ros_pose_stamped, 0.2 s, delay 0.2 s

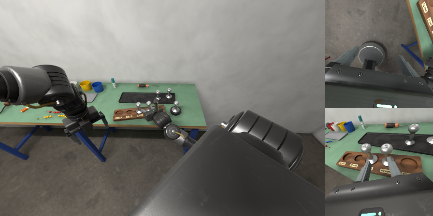R 575 -367 84, 88 -20 -42, -22 -97 0, 46. L 525 -35 210, 0 0 -100, 0 -100 0, 110. Camera 107 -56 661, 51 -48 -71, -69 -73 0
right_pose: {position: {x: 0.5746, y: -0.3666, z: 0.0837}, orientation: {x: 0.837, y: -0.096, z: 0.535, w: 0.059}}
right_gripper: {position: 0.0460}
left_pose: {position: {x: 0.5253, y: -0.0347, z: 0.2096}, orientation: {x: -1.000, y: 0.000, z: 0.000, w: 0.001}}
left_gripper: {position: 0.1100}

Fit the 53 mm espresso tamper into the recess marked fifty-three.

right_pose: {position: {x: 0.6083, y: -0.3342, z: 0.0774}, orientation: {x: 0.835, y: -0.115, z: 0.533, w: 0.072}}
left_pose: {position: {x: 0.5264, y: -0.0346, z: 0.2088}, orientation: {x: -1.000, y: 0.000, z: 0.000, w: 0.000}}
